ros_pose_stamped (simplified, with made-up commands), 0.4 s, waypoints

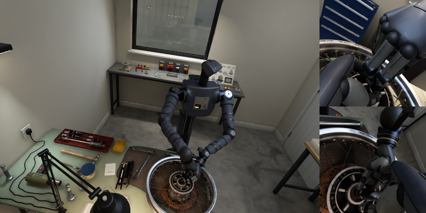R 641 -233 217, 11 -23 -97, -40 88 -25, 36, tips 15 21 125, 23 73 125, 7 72 125, -10 40 66, -21 39 59. L 640 -225 170, 15 -91 -40, -98 -17 3, 17, tips 15 -32 123, 23 -64 126, 6 -63 124, -10 -42 56, -22 -41 51. Base. Camera 1316 -570 1157, -83 16 -54, 12 99 11
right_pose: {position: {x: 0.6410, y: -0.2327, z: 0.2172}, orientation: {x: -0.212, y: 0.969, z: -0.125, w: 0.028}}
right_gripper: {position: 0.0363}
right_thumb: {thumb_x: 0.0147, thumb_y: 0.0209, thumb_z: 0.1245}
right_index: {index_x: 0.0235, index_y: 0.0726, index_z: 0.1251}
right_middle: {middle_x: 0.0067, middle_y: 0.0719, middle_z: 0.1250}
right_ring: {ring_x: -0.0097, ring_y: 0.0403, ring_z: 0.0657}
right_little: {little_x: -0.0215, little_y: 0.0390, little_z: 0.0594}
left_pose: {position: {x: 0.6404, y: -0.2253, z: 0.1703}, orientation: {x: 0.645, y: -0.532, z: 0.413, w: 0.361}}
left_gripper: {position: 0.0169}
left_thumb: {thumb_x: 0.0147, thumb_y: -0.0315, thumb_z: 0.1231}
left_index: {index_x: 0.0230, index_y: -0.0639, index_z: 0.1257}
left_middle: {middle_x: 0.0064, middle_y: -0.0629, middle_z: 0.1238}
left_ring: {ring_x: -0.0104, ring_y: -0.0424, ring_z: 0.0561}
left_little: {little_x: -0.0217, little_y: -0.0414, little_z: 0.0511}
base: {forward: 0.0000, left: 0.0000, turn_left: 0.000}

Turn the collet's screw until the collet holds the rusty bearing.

right_pose: {position: {x: 0.6416, y: -0.2337, z: 0.2179}, orientation: {x: -0.318, y: 0.940, z: -0.121, w: 0.042}}
right_gripper: {position: 0.0172}
right_thumb: {thumb_x: 0.0147, thumb_y: 0.0340, thumb_z: 0.1245}
right_index: {index_x: 0.0235, index_y: 0.0616, index_z: 0.1251}
right_middle: {middle_x: 0.0067, middle_y: 0.0600, middle_z: 0.1250}
right_ring: {ring_x: -0.0098, ring_y: 0.0402, ring_z: 0.0658}
right_little: {little_x: -0.0213, little_y: 0.0390, little_z: 0.0588}
left_pose: {position: {x: 0.6403, y: -0.2252, z: 0.1683}, orientation: {x: 0.646, y: -0.532, z: 0.412, w: 0.361}}
left_gripper: {position: 0.0021}
left_thumb: {thumb_x: 0.0188, thumb_y: -0.0615, thumb_z: 0.1100}
left_index: {index_x: 0.0213, index_y: -0.0477, index_z: 0.1203}
left_middle: {middle_x: 0.0054, middle_y: -0.0471, middle_z: 0.1152}
left_ring: {ring_x: -0.0105, ring_y: -0.0420, ring_z: 0.0562}
left_little: {little_x: -0.0211, little_y: -0.0407, little_z: 0.0514}
base: {forward: 0.0002, left: 0.0000, turn_left: 0.000}
